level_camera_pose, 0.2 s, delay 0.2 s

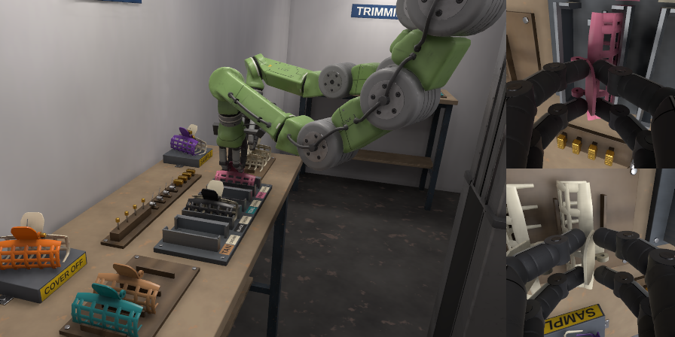R -2 397 1279, -9 94 -33, -24 -34 -91, 5, tips 18 -11 146, 18 10 147, -18 10 147, -18 -11 146. L -33 394 1071, 9 94 33, -23 34 -91, 1, tips 19 8 146, 18 -9 146, -18 -9 146, -18 7 147. Base. Camera 1333, 2 35 94, 100 -4 0
R499599570491594467476466409005t500500500i500500500m500500500r500500500 L492598518509594533477534409001t500500500i500500500m500500500r500500500 B500500500

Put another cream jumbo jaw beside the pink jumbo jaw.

R499599570491594467476466409000t500504499i500491497m500492498r500507498 L492598518508594533477534409013t500507500i500495500m500493500r500507500
